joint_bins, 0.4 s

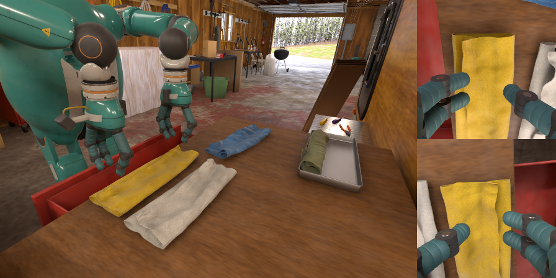R joints 93 58 -94 87 99 -71 -133, 509 -228 885, -2 0 -100, -100 0 2, 33, tips 0 -26 145, 12 25 147, -12 25 147. L joints 93 20 -79 62 -92 82 60, 523 -28 888, 0 0 -100, 100 -1 0, 34, tips 0 26 146, 12 -25 146, -12 -25 146. Torso joints 481. Base. Camera 895 -473 1138, -47 78 -41, 85 53 3

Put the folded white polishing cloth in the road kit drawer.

129 129 128 131 127 128 130 68 128 128 128 128 128 128 128 128 128 128 129 128 131 128 128 130 69 128 128 128 128 128 128 128 128 128 128 174 128 128
